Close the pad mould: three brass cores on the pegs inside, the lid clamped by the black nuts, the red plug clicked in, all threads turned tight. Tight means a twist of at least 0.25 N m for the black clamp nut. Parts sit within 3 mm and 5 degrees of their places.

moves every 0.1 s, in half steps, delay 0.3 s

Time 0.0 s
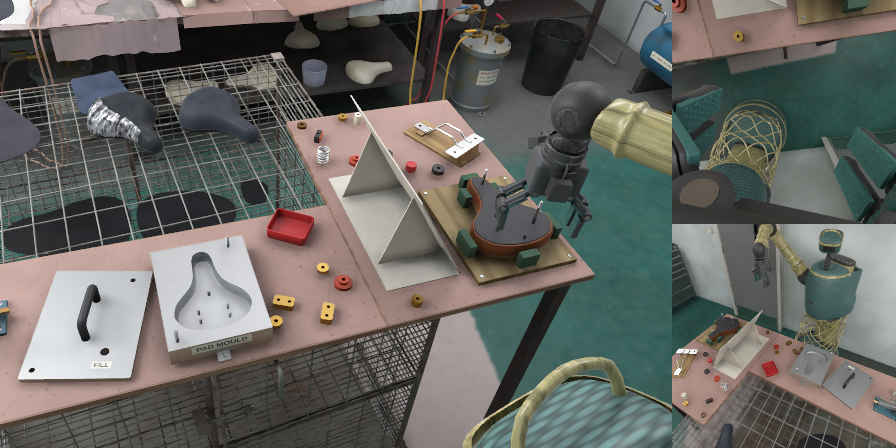C544 R598673441500600500600500493112e682613355

hold
R500494500
R500480500e500482500
R499464498e500464500
R497452500e499454498
R499450498e499456498
R500454500e499458498
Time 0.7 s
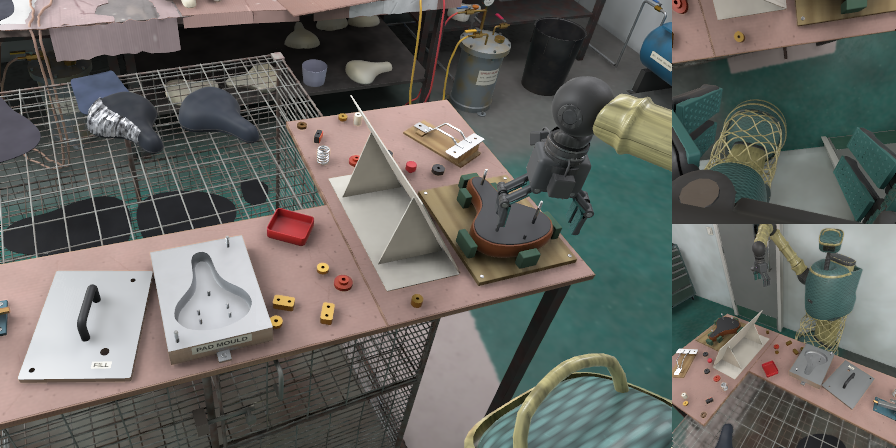C544 R598669441500600500600500493112e682609355

R500462500e500460500
R500466500e501462502
R500476500e503466503
hold
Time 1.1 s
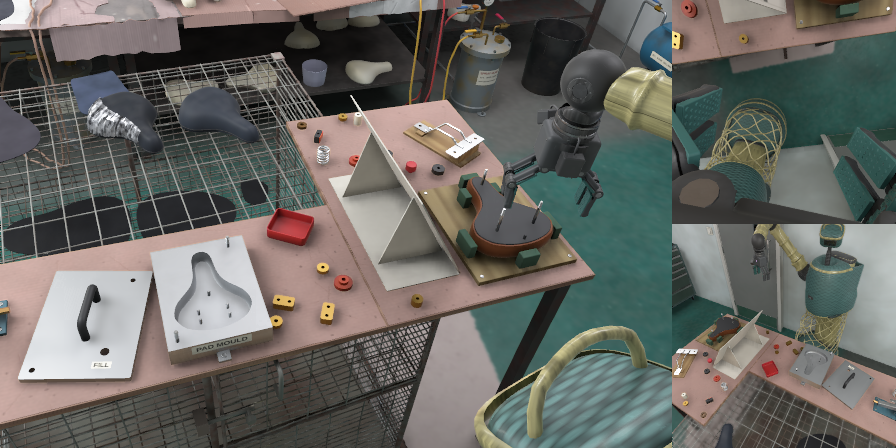C544 R598660441500600500600500493112e682601355

hold
hold
hold
hold
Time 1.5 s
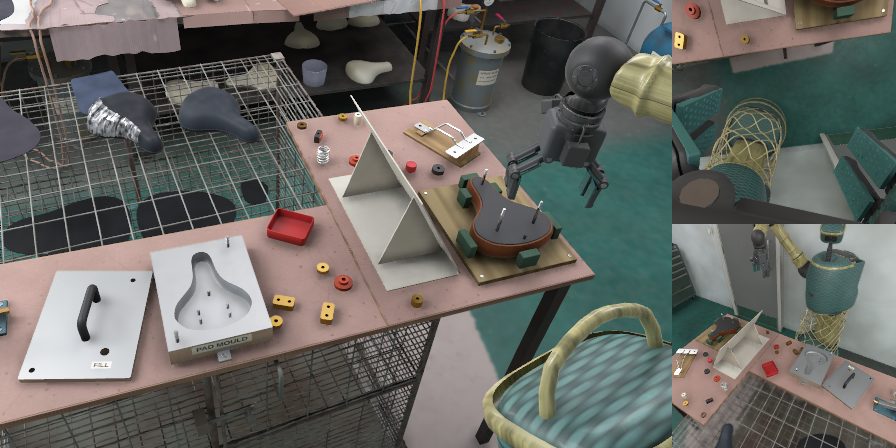C544 R598656441500600500600500493112e682595355

R497498500 B501500502
B503500510
B507500523
B512500537
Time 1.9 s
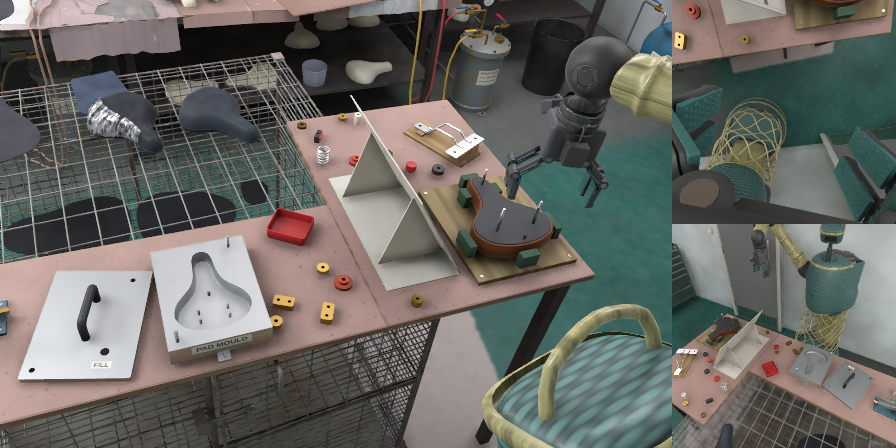C544 R598656441500600500600500493112e682595356

R495502504 B516501548
R494502502 B519501558
B522501565
B524502571
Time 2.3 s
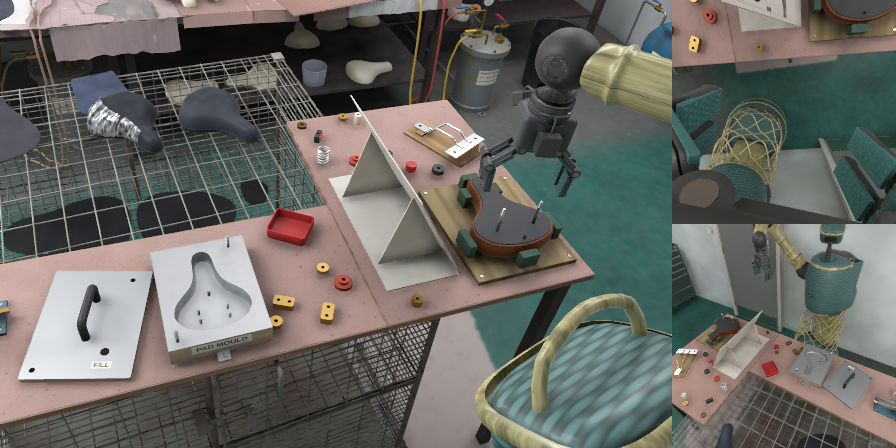C544 R582656448500600500600500503112e674595372

B525502575
R496500501 B525502573
B523502569
B522501564
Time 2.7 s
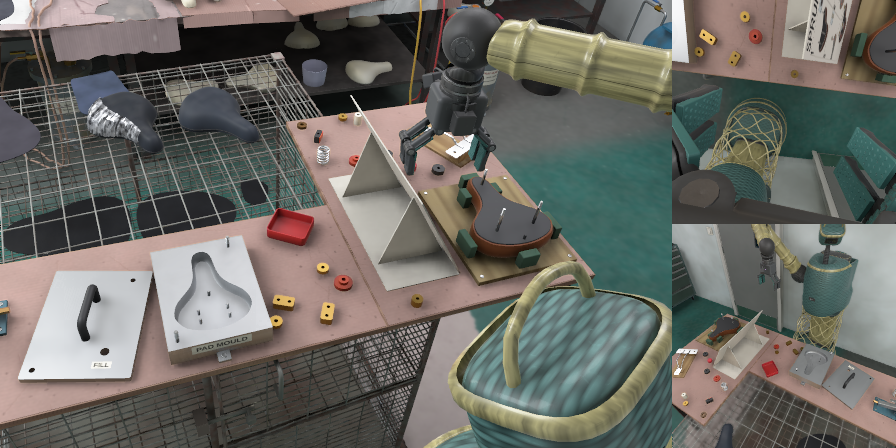C544 R546656458500600500597500525112e653595403

B520501557
B516501548
R502500499 B512501536
R505496496 B508500523
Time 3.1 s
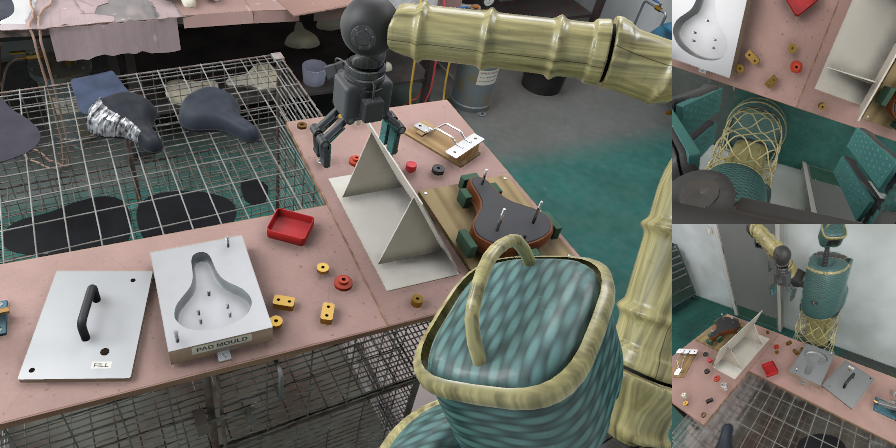C544 R512656460500600500590500543112e628595427

B503500510
R506498500
hold
hold
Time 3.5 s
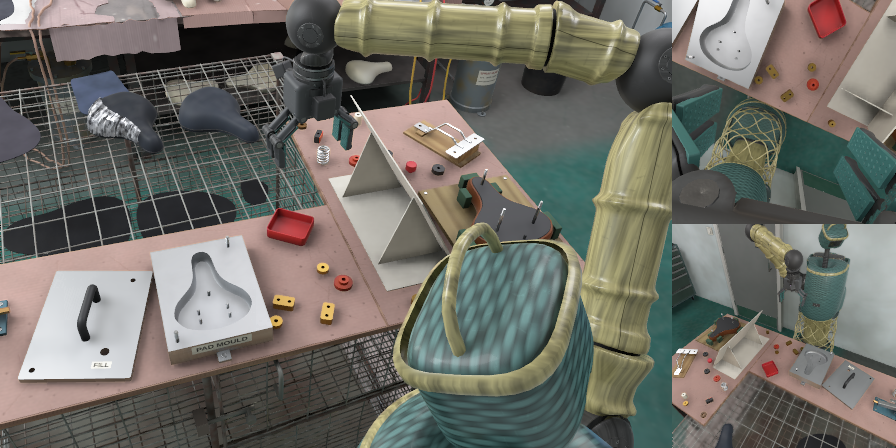C544 R499656459501600500587499550112e618595435

hold
hold
hold
R505524496500506500460
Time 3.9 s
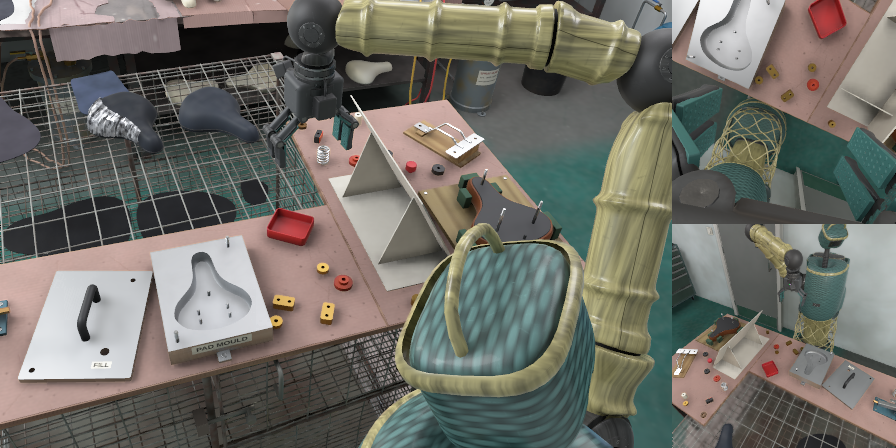C544 R500656460500600500587500550112e618595435

R508554493500512500460
R513580491500516500460e512510508
R516596488500520500460e513512512
R518606487500524500474e509510511
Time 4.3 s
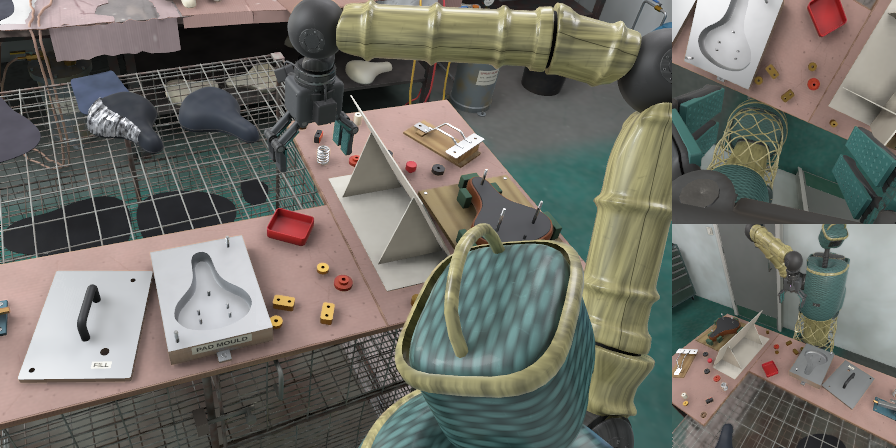C544 R500660459500600500588500547103e618595435

R519608489500524500500e504508510
R518608487500524500500e498508510
R519608486500524500500e492506509
R519608486498524501500e488506510
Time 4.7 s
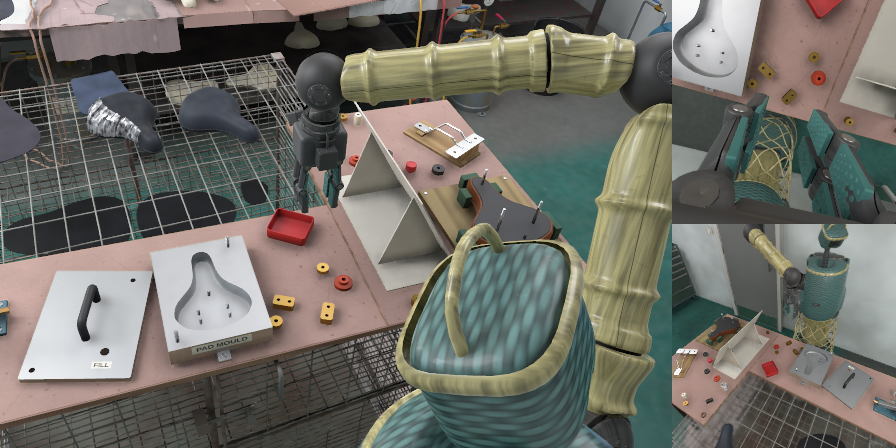C544 R505684456500600500595500530043e620597438

R519608489500524500500e481506511
R518608487500524500500e472506514
R518608487500524500500e466506513
R516602488501522502500e462506512
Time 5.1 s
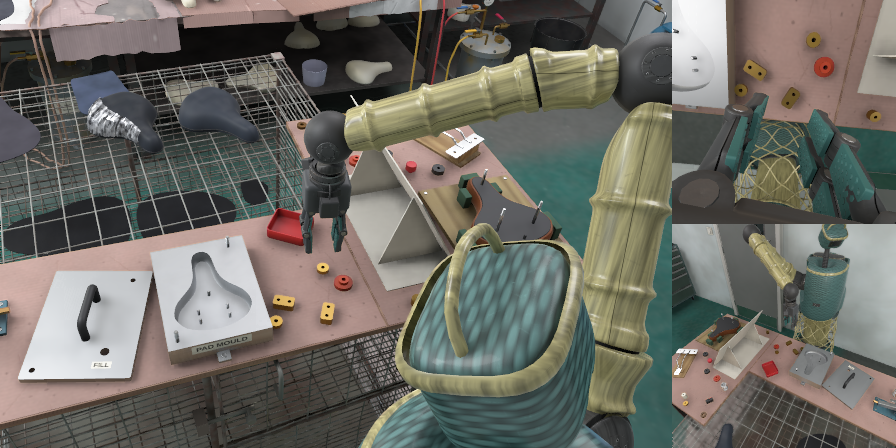C544 R509708454500600500599500512043e616599440

R515590490501520502500e460508511
R512574492500516500500e462506512
R509558495500512500500e467506508
R505540496500508500500e476506505
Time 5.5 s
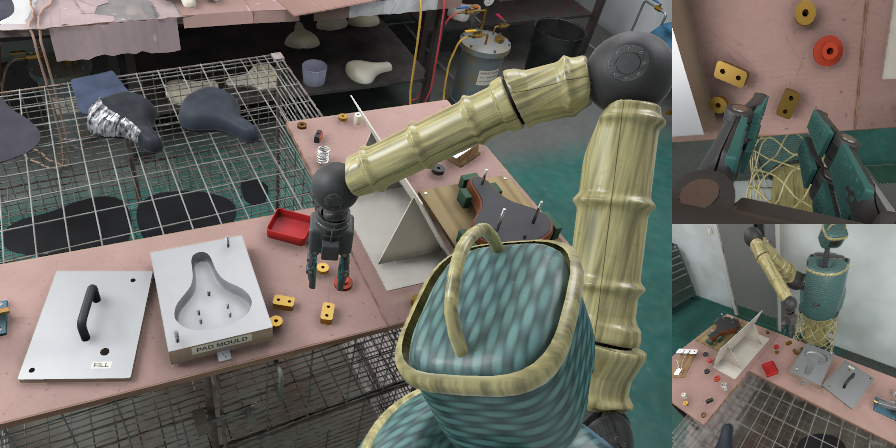C544 R512729451500600500600500497043e610600442

R505524496e485504505
R502510499e491500502
Re497500500
R499500498
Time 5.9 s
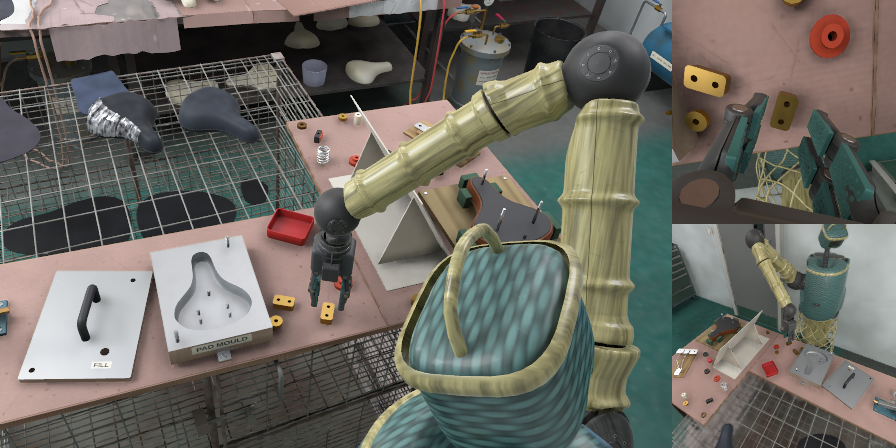C544 R514741450500600500599500488043e603602445

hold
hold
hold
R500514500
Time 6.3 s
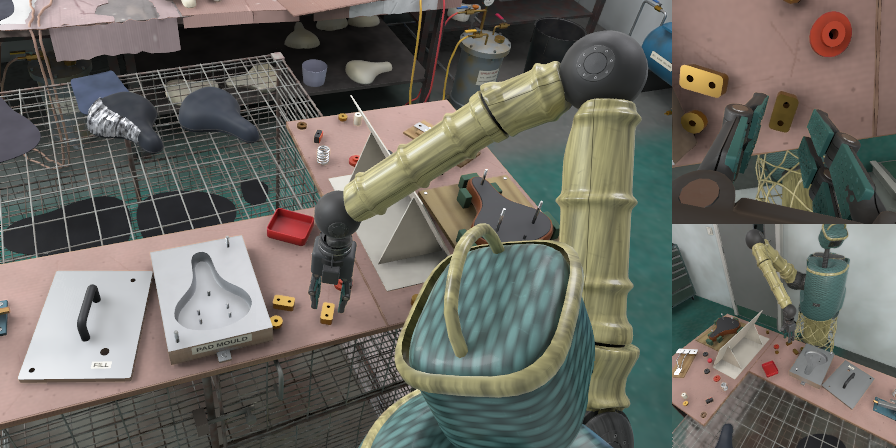C544 R514741450500600500599500489043e602602445

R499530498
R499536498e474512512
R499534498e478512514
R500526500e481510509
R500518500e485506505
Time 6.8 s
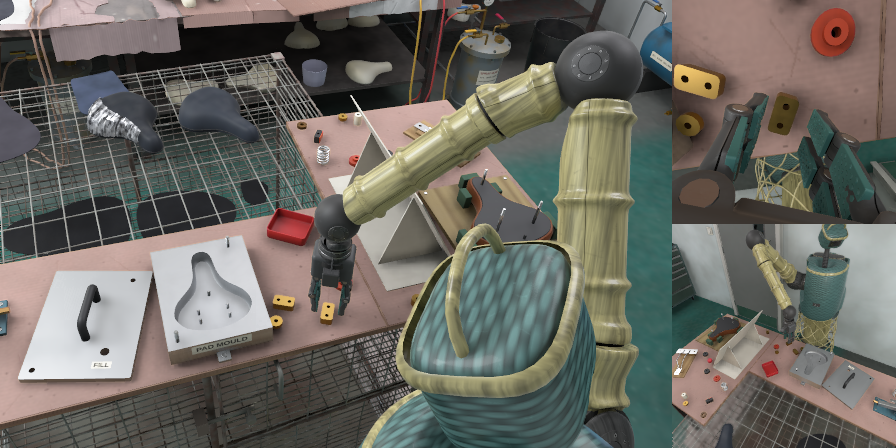C544 R514744450500600500599500489043e600602446

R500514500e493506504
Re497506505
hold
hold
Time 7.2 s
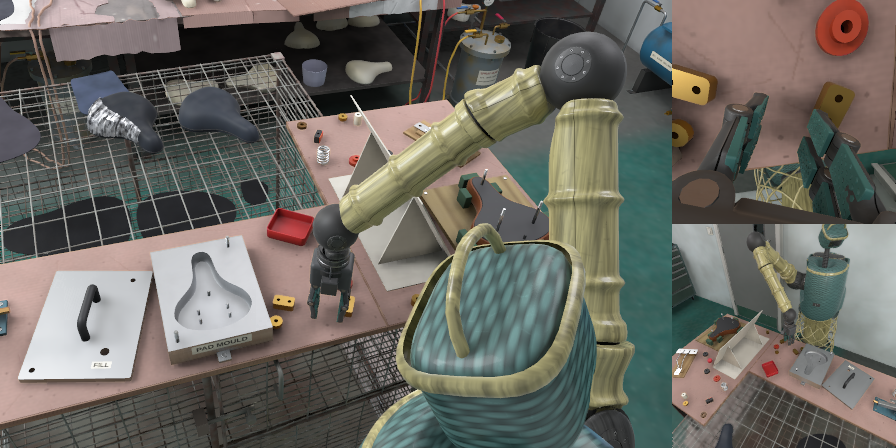C544 R514749450501600500599499488043e595604447

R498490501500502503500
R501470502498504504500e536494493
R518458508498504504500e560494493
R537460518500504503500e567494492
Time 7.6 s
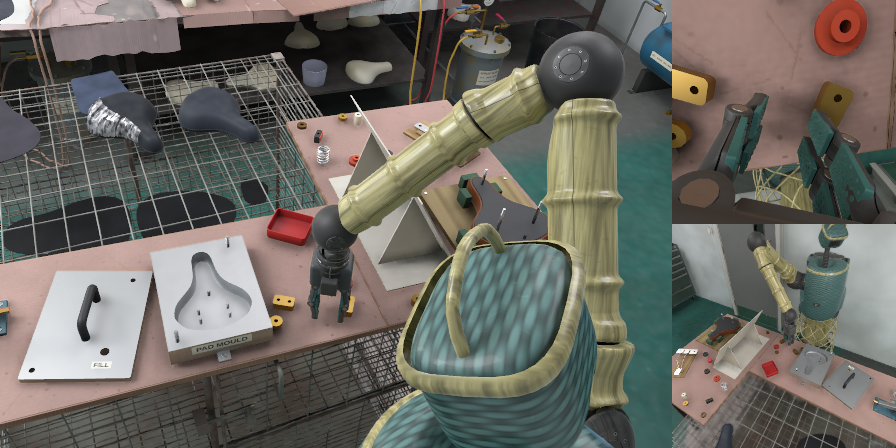C544 R514749450501600500599499488043e595603447

R544478523500504500500e557498495
R537496521e543502500
R527502516500502500500e527504500
R518502508e516502500
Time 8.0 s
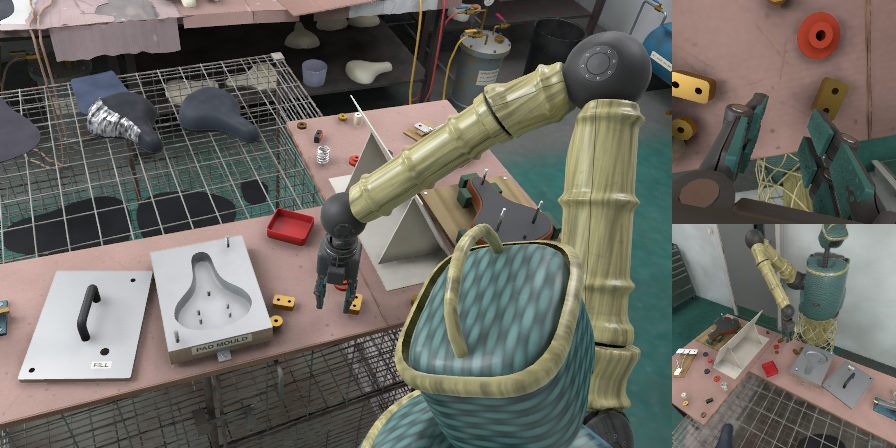C544 R519741453500600500599501485043e608602445

Re504500499
hold
R500500500
hold
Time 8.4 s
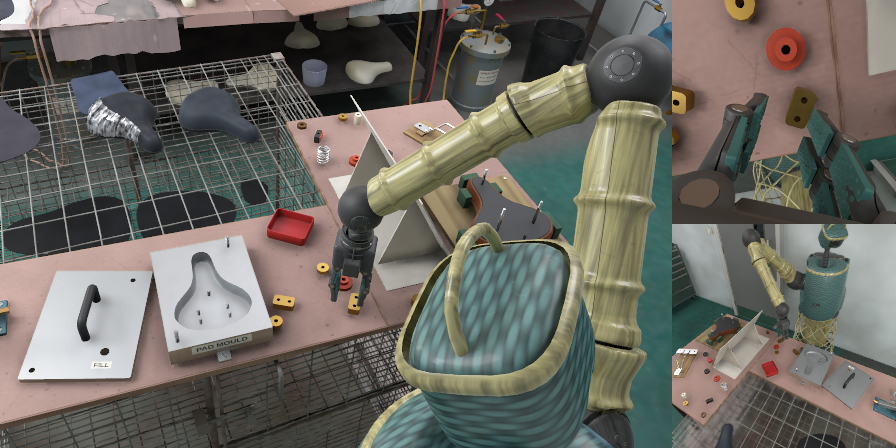C544 R525742456499600500599501484043e613602445

R503500500
R511510506
R519520510
R518530508500502500500
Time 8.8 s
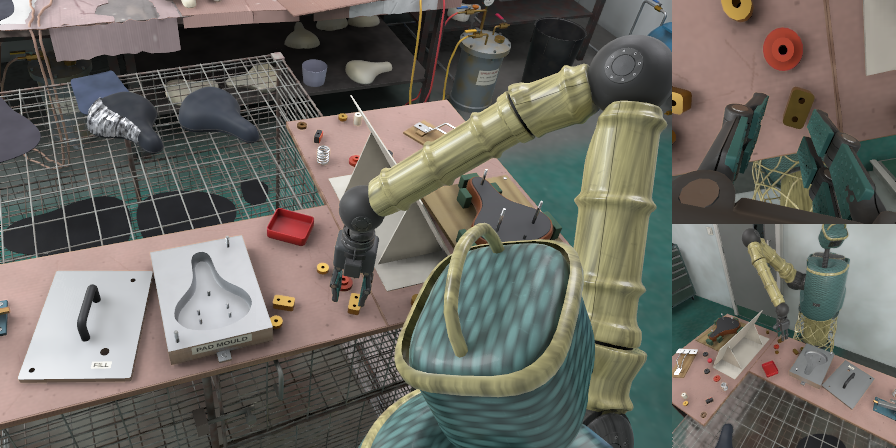C544 R525742456499600500599501484043e613602445

R511536504e489512515
R504530502e486512515
R500520500e487508509
R500510500
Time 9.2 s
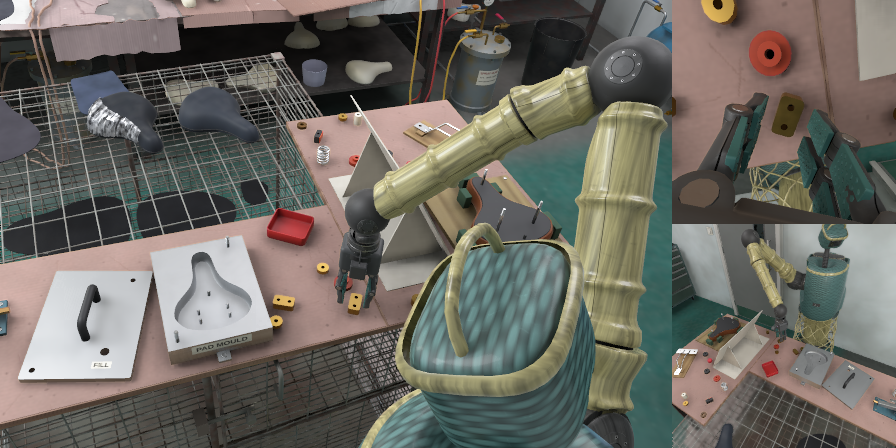C544 R529747457499600500599501483043e612604447

hold
hold
hold
R500498500500500500474
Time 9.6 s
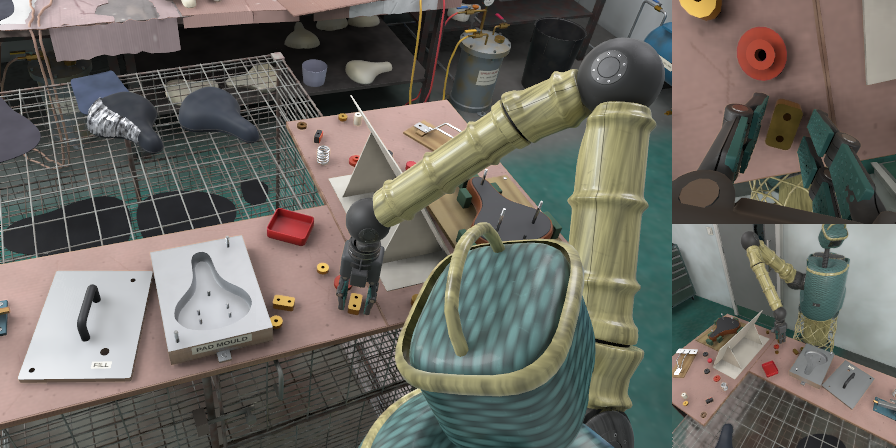C544 R529751457500600500599500483043e611605448

hold
R499500498
hold
hold
hold
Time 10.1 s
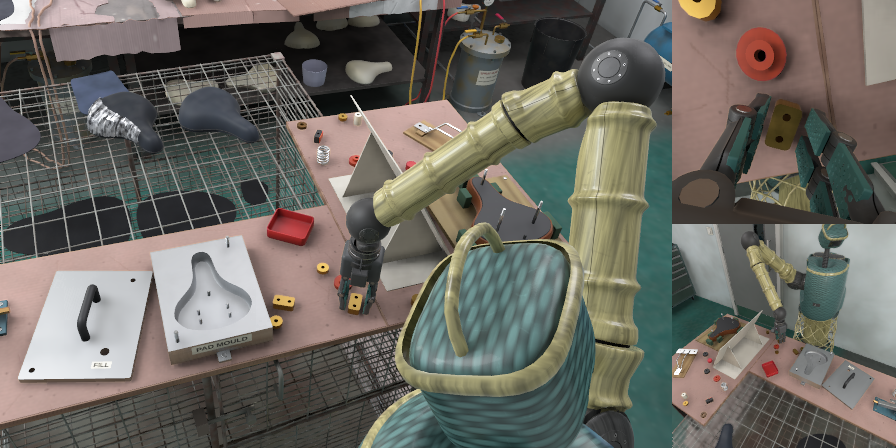C544 R529751458499600500599501483026e611605448

R497488500
R494464500
R480440496500494500500e522486483
R460424490500486500500e515488484
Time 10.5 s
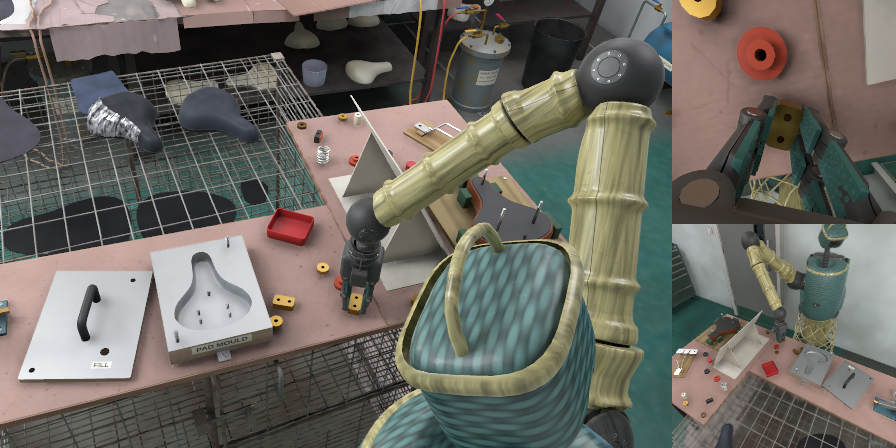C544 R529751457499600500599501483026e611605448

R436428487499482498500e489492491
R415442484500480500500e459496499
R402462482500478500500e436500508
R396478481500478500500e421506513
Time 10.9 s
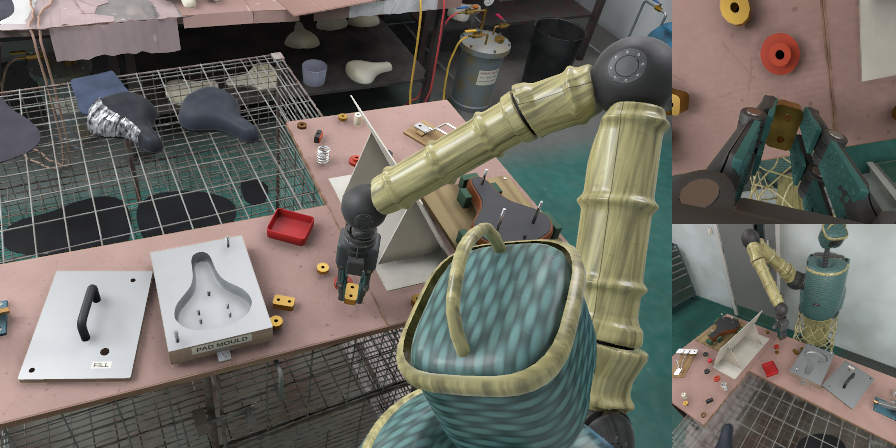C544 R523737456500600500599500490026e613602444

R394490481500478500500e415514513
R392496480500478503500e413518512
R394502478500478503500e411520511
R395506480501478502500e410524509
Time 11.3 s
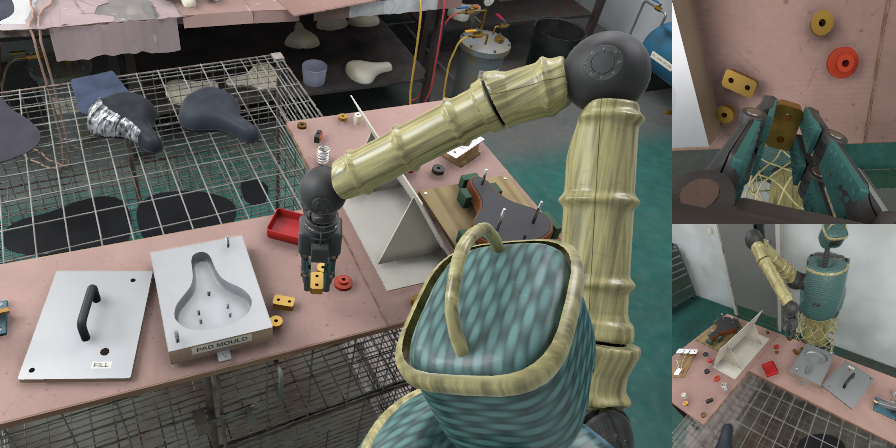C544 R504730453501600500600499504026e601602446

R402512482501480502500e414528508
R411518482500482503500
R427524486498484501500
R447530491500486500500
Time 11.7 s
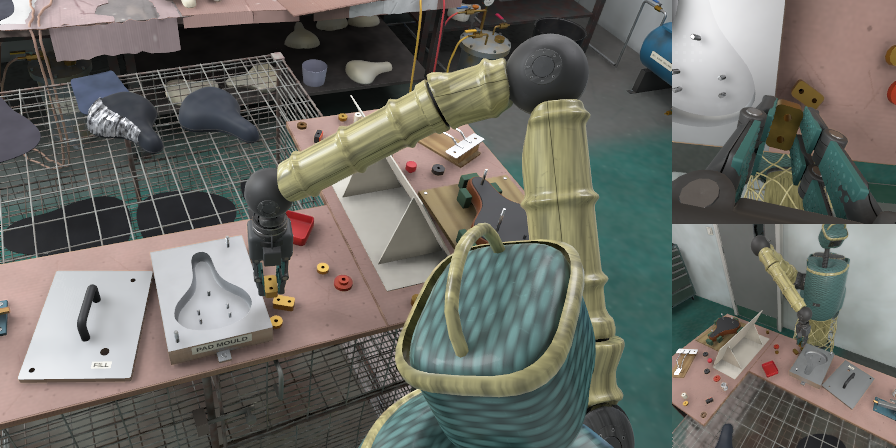C544 R478731448501600500597499523026e576608448

R466530495501492502500
R485524498501496502500e482518507
R497514500e497512508
Re500504503
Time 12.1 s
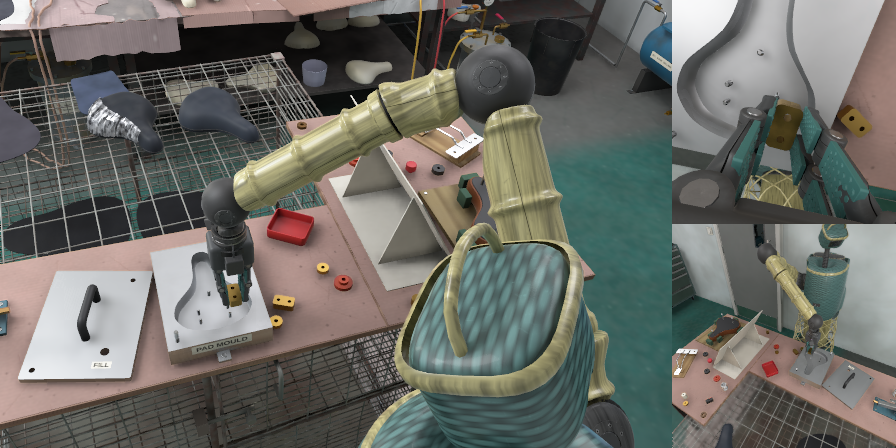C544 R464737446501600500594499533026e563614449

hold
R499498498
hold
R500504500
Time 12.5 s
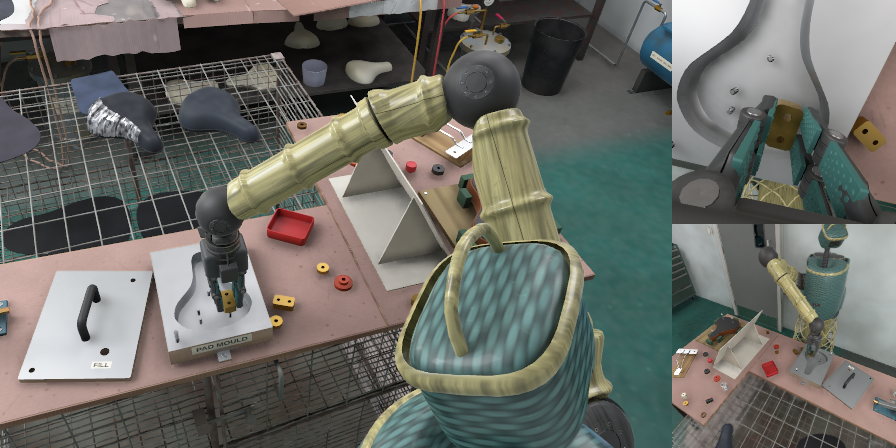C544 R463739446500600500594500534026e563615450

R502514499
R500520497
R500520497
R502518499
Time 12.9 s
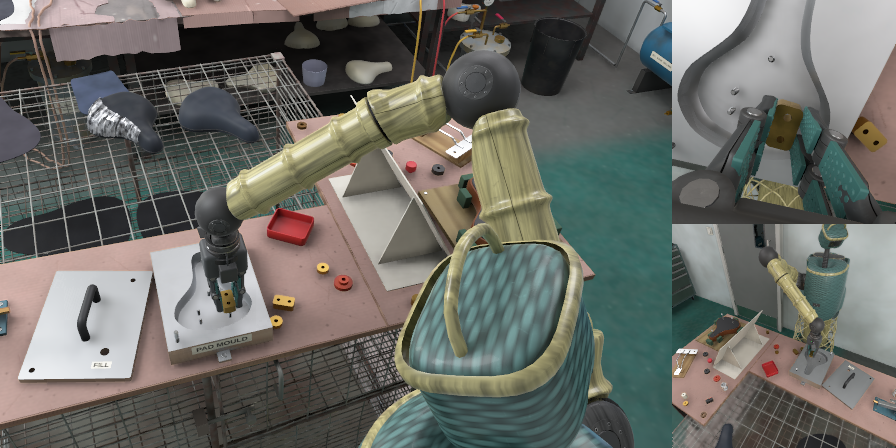C544 R462740446500600500594500534026e562615450

R500518500
R500514500
hold
hold
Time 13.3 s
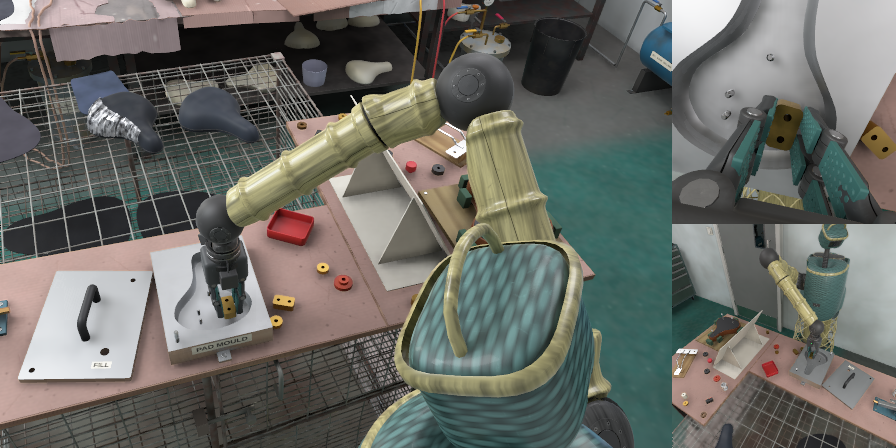C544 R463745445500600500594500534026e560617451

R500502500500500500510
hold
hold
hold
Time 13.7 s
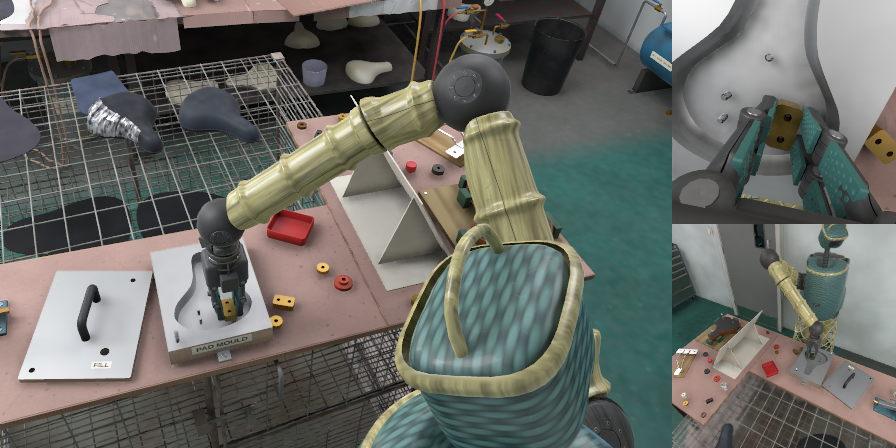C544 R463746445500600500594500534026e560617451

hold
hold
R500476500e514494501
R504448499e529482496
R520426501e547466491
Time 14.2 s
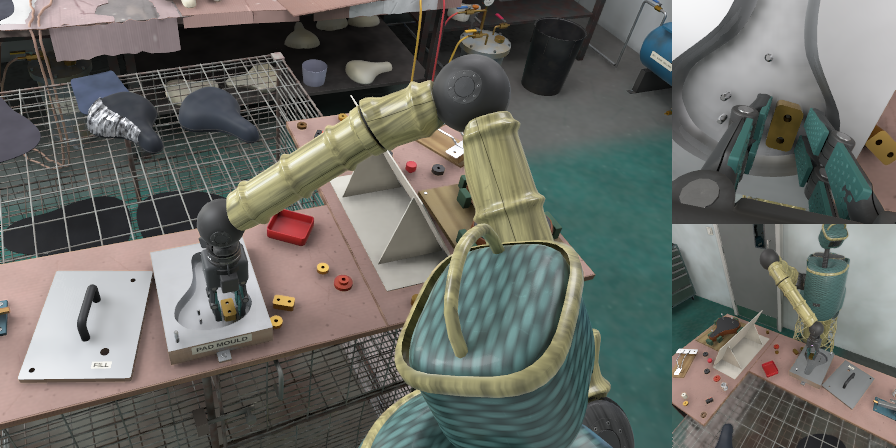C544 R463746445500600500594500534036e559617451

R541422504501498502500e566458488
R570444508e584462493
R596474512503498500500e594472498
R605494514e596480501
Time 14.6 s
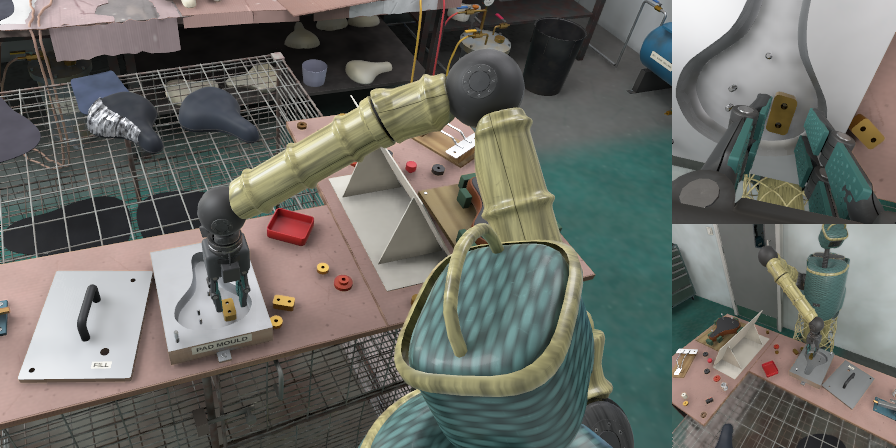C544 R464737446500600500594500534036e565613450

R608502515e598486503
R607506513502500499500e598490500
R610508513503498500500e600492496
R608506512503498500500e601496494
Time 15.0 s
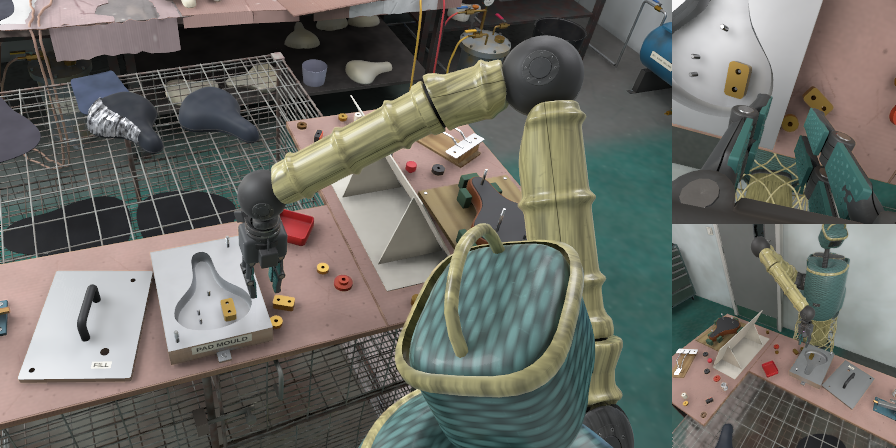C544 R483729448499600502593500536036e585607449

R607504513e601500491
R608506515502500499500e604504489
R608506515e607508486
R610506513502498499500e612514482
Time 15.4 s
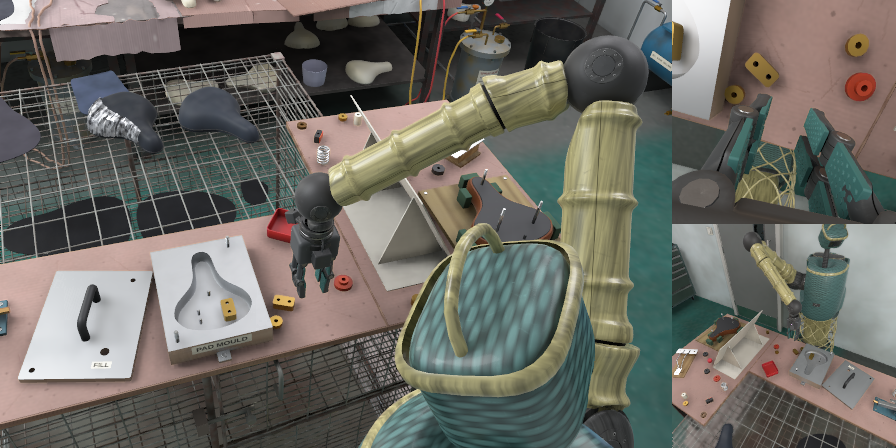C544 R507730451497600504593501537036e608605448

R610506513e614522478
R607506513502500499500e614528475
R605506514e614532473
R600510514e605536472
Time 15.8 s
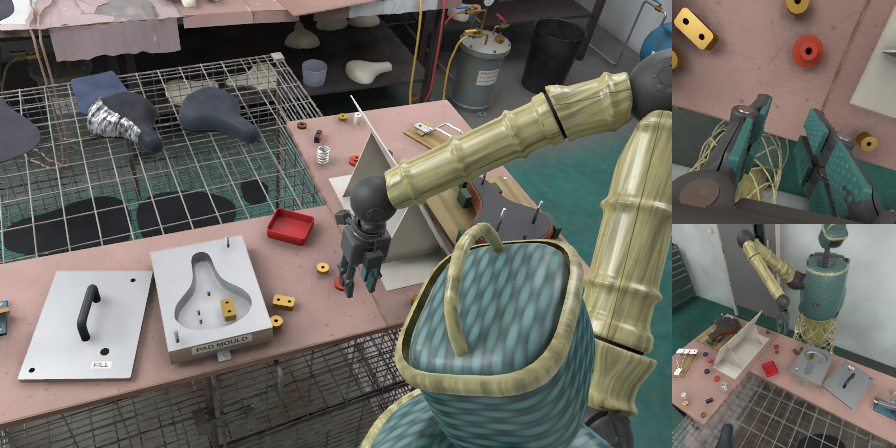C544 R534732454497600505593501538036e639609443

R586514513e590538475
R566524515e563534485
R543530513e533524495
R522528510e510514505
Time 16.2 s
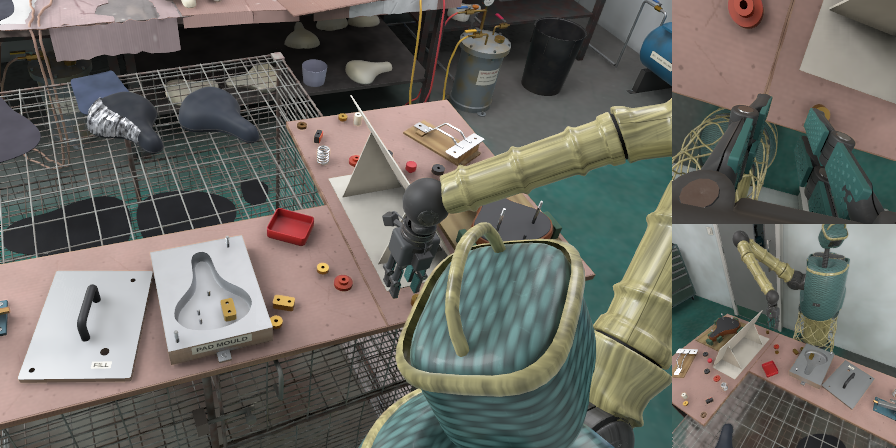C544 R556734457496600505593502538036e663617437

R508520506e497506508
R503510503e491502505
R500504500e494498502
Re497498500
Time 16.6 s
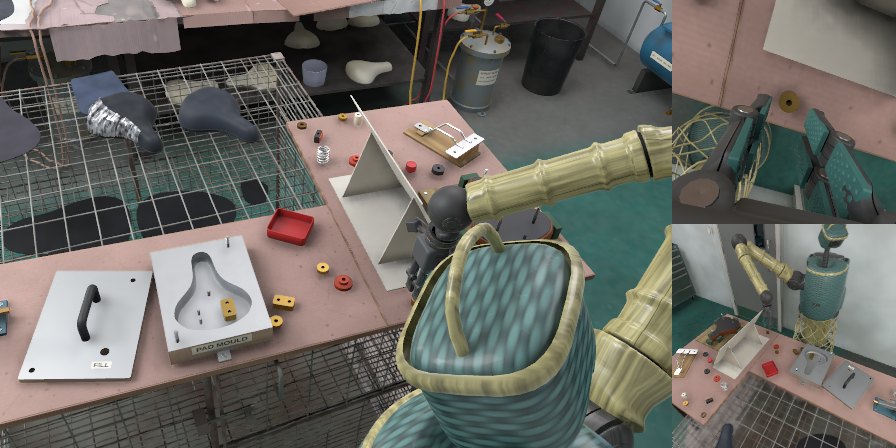C544 R564739459497600505593501538036e668622437

hold
hold
hold
R497498500
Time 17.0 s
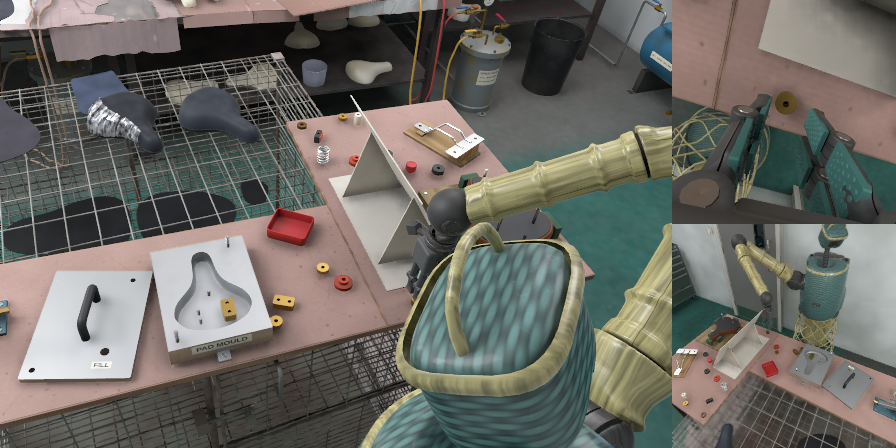C544 R564740459497600505593500538036e668621438

hold
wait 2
R497514508502500499506
R492530515e480508523
R493540514
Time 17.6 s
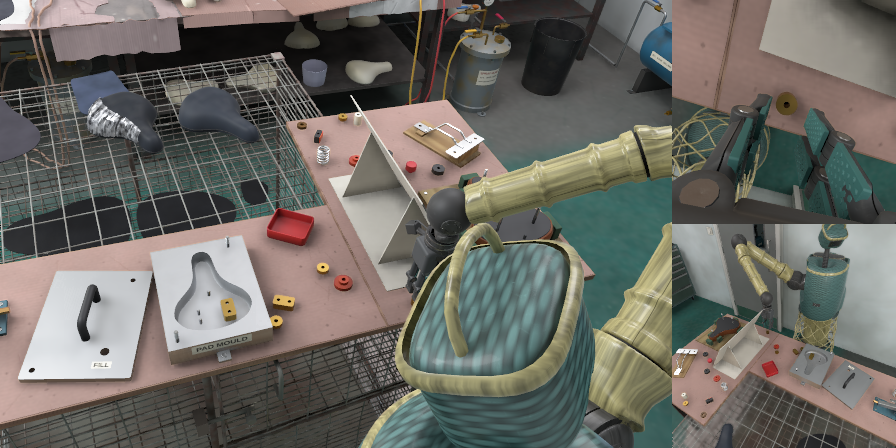C544 R564740459497600505593500538036e667621438

R497538508
R497530503
R497520500
R498510501
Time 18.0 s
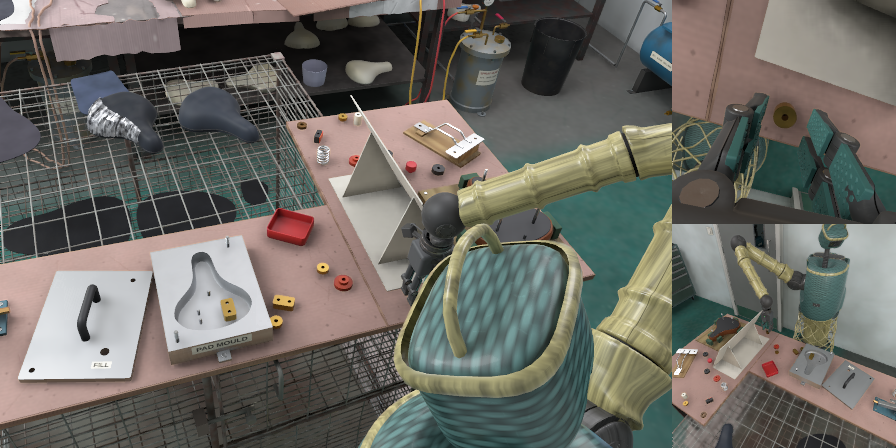C544 R563746462498600506593500537042e664623442

hold
hold
hold
R499498498500500500471
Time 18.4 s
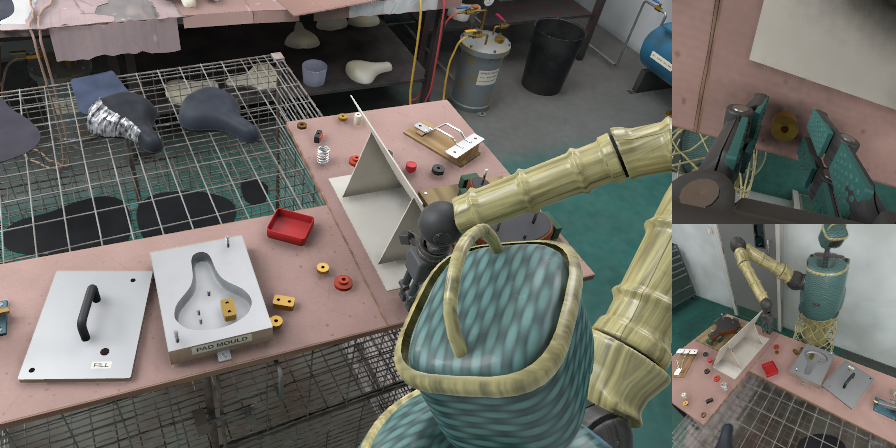C544 R563751462498600506593500537042e661623444

hold
hold
hold
hold
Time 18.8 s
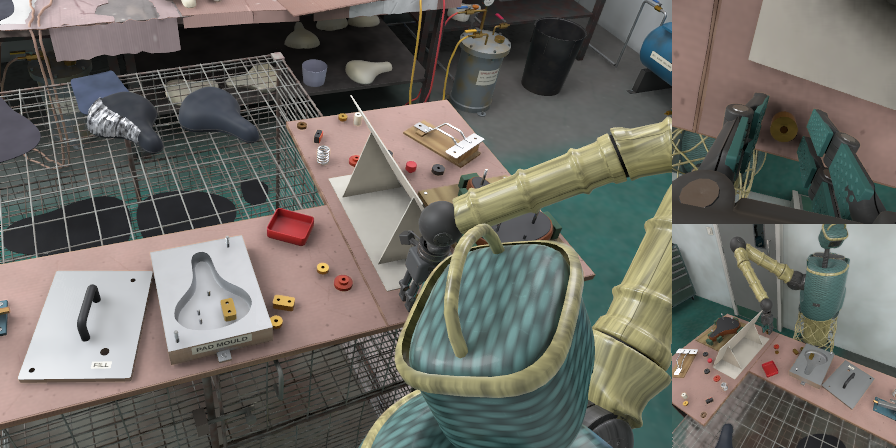C544 R563751462498600506593500537037e661623444

hold
R499496498
R499476496
R493454492e517490480
R474434488e503478482
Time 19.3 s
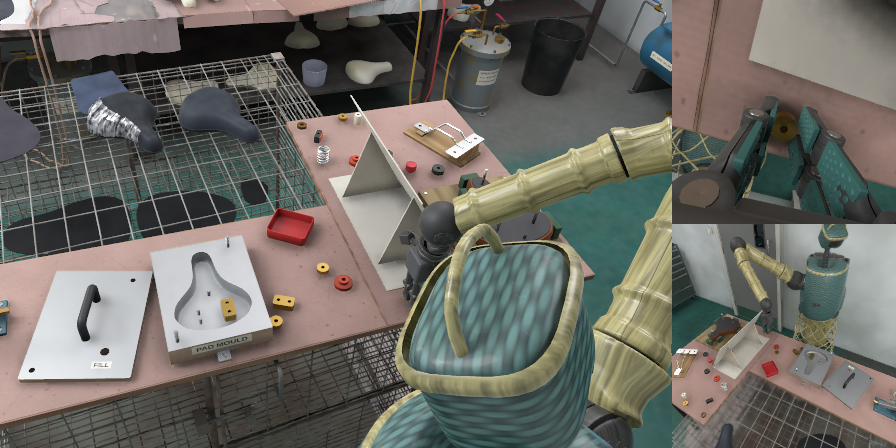C544 R563751462498600506593500537023e661623444

R451426487e475464487
R424440489
R406466492
R395484496498496501500e396470530
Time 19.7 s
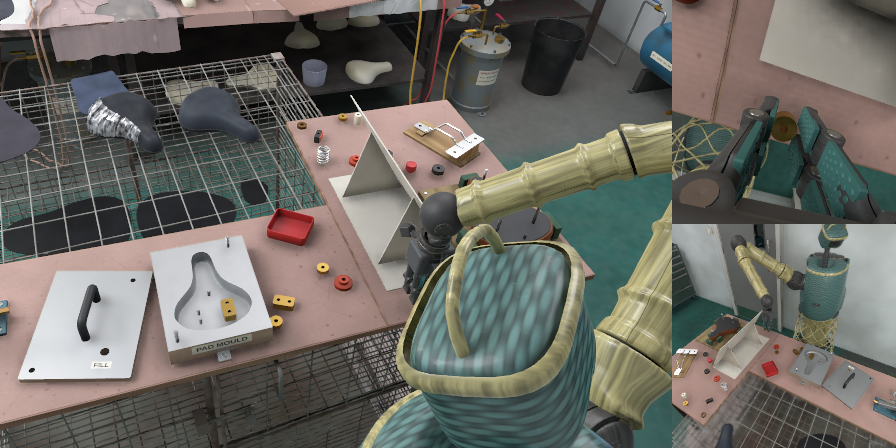C544 R561742461498600506593500537023e662621441

R394494497498490501500e398486535
R395498496498484501500e398494535
R393500495498478501500e400500534
R390500495498476501500e403506531
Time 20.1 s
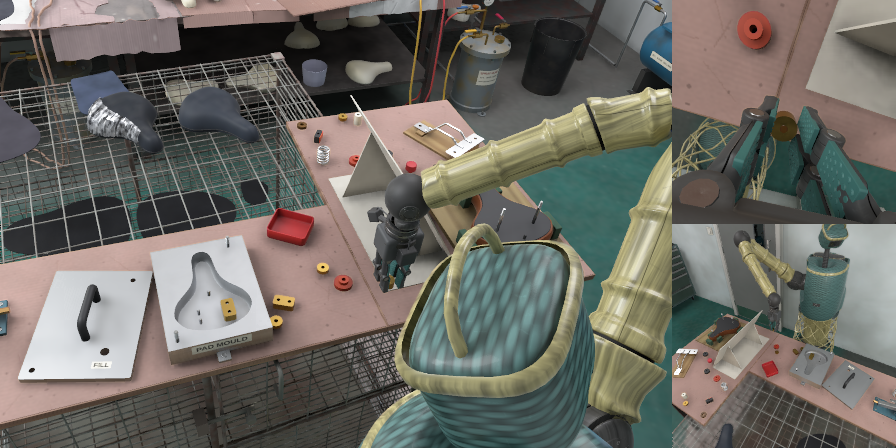C544 R539733459499600505592499539023e638610446

R393500495498476501500e406510529
R394498497498474501500e406512526
R393498495497474500500e406516523
R394498497497476500500e409520521
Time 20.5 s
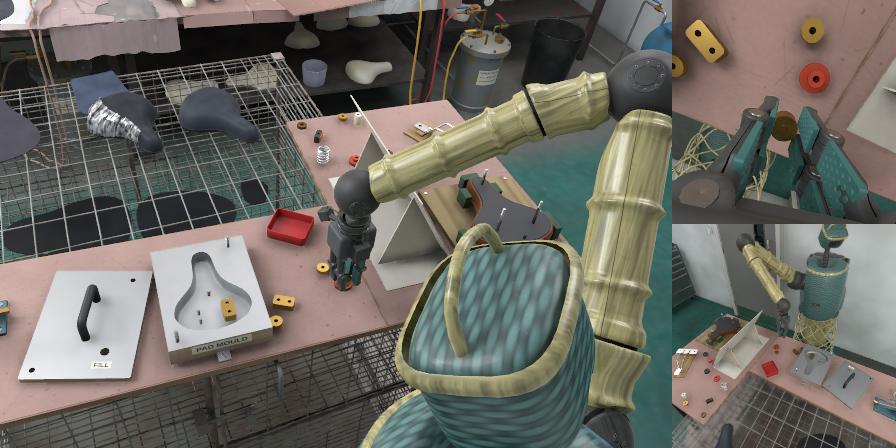C544 R516732458499600504585499553023e615611452

R394500497498476501500e411522516
R394498497498476501500e411524514
R395498496500476500500e411528511
R394498497500476500500e412530508
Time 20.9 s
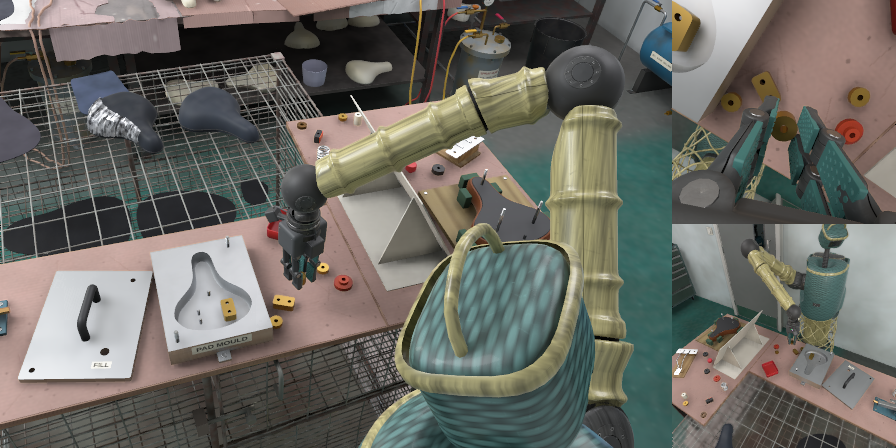C544 R495732457499600502575499567023e600613456

R395502496500476500500e412532505
R404506496500478500500
R418512497500480500500
R435518498500484500500
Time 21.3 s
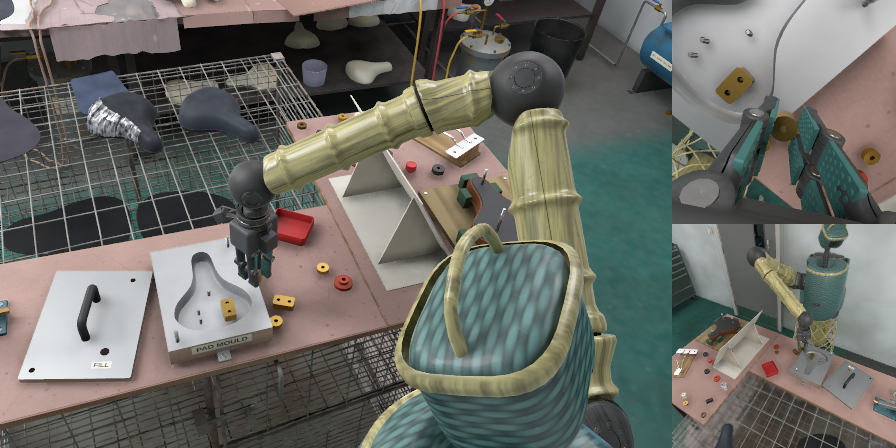C544 R472731456500600501561500579023e580619458

R455524500500490500500
R476526500e475524508
R490520501
R498510501
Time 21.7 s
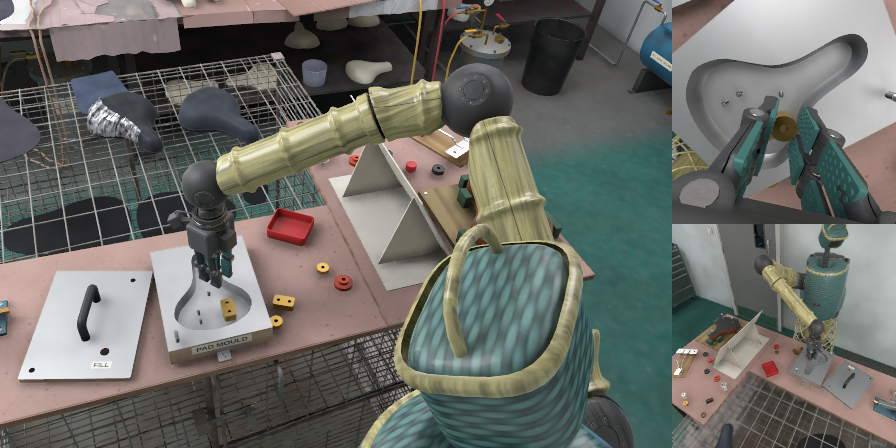C544 R454734456501600500549500587023e563626458

R500502500
hold
hold
hold
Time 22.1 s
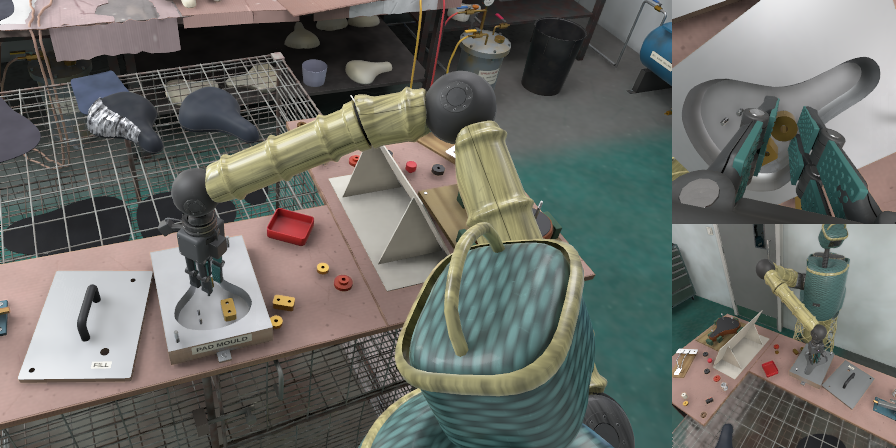C544 R450738456500600500547500588023e559629459

hold
R502500499
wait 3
R503512500502498506500
R503526500505498509500
R503526500
